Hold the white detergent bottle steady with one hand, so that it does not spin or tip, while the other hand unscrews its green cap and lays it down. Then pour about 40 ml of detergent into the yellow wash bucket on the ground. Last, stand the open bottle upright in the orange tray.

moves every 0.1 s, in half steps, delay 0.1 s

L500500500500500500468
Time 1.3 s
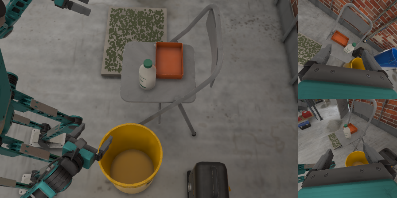C563 R463745340537546580590501457094e386758267 L445738471585552498519466408094e348762464

L506506497510506503500
L518514492525516509500
L532526484542528514500
L545534477556542518500
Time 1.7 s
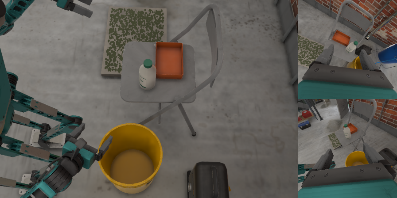C563 R463745340537546580590501457094e386758267 L448740470583556498512479403075e348760467

L550540475563550522500
L551540474565554523500
L552540472562558523500
L552538472558562523500
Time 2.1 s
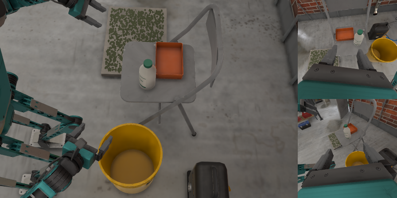C563 R463745340537546580590501457094e386758267 L459749464571570499473526407062e357747484

L546534475550558521500
L539530479540550518500
L535526483535546515500e564448517
L536526486532548516500e563500494
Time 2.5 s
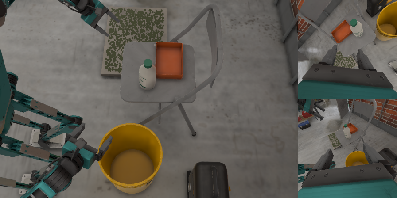C563 R463745340537546580590501457094e386758267 L469757459559581500435547441062e373727497

L539528480531554518500e567530478
L543530476533560519500e575536469
L547534474537568521500e579534462
L550536473536574522500e581526458
